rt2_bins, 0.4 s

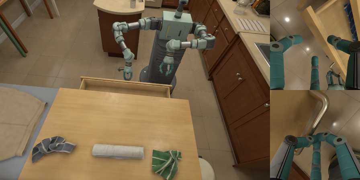R 535 -410 761, 50 1 -87, -87 0 -50, 0, tips 0 1 139, 6 7 144, -5 8 144. L 519 -71 914, 47 0 -88, 88 0 47, 60, tips 0 38 146, 33 -19 147, -33 -19 147. Base. Camera 1403 -341 1848, -58 1 -82, -8 99 7

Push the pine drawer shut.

0 172 128 128 127 128 128 221 128 128 128 130 128 129 127 128 128 128 128 128 128 128 128 147 128 128 128 128 128 128 128 128 128 128 128 128
